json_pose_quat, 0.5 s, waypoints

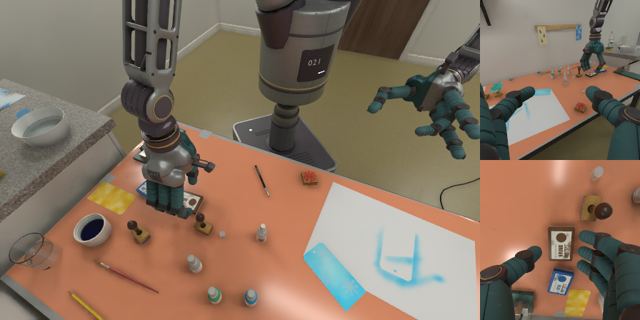R 520 -656 69, 0 -1 -100, 79 -61 1, 78, tips 0 -55 232, 37 52 235, 0 52 235, -37 52 234. L 605 -6 246, 29 -95 -7, -95 -29 -8, 111, tips 0 71 232, 37 -162 209, 0 -68 234, -37 -164 206. Camera 937 -599 685, -60 19 -77, 33 94 -2
{"right": {"position": [0.520, -0.656, 0.069], "rotation": [0.004, 0.897, 0.443, -0.001], "gripper": 0.078, "thumb": [0.000, -0.055, 0.232], "index": [0.037, 0.052, 0.235], "middle": [0.000, 0.052, 0.235], "ring": [-0.037, 0.052, 0.234]}, "left": {"position": [0.605, -0.006, 0.246], "rotation": [0.383, 0.572, -0.458, 0.563], "gripper": 0.111, "thumb": [0.000, 0.071, 0.232], "index": [0.037, -0.162, 0.209], "middle": [0.000, -0.068, 0.234], "ring": [-0.037, -0.164, 0.206]}}

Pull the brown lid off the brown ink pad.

{"right": {"position": [0.520, -0.660, 0.030], "rotation": [0.008, 0.903, 0.429, 0.000], "ring": [-0.037, 0.052, 0.235]}, "left": {"position": [0.605, -0.007, 0.246], "rotation": [0.383, 0.571, -0.458, 0.563], "index": [0.037, -0.164, 0.207]}}
